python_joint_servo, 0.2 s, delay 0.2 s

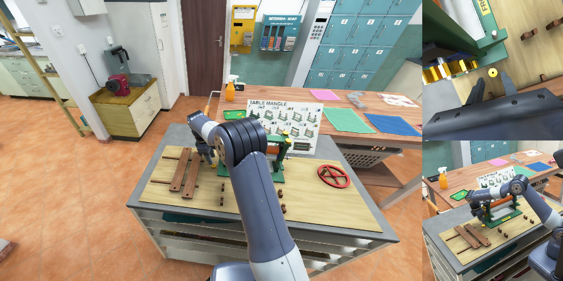R joints -31 53 56 -13 81 -52, 556 236 74, -2 -27 -96, -100 8 0, 39. Torso joints 488. Base. Camera 25 166 662, 75 10 -66, 14 -99 0
arm.servo_j([-0.533, 0.926, 0.972, -0.227, 1.411, -0.900])
arm.gripper.move(0.039)
torso.move(0.488)
base.move(0.000, 0.000, 0.000)

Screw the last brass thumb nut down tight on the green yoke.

arm.servo_j([-0.524, 0.972, 1.013, -0.230, 1.332, -0.858])
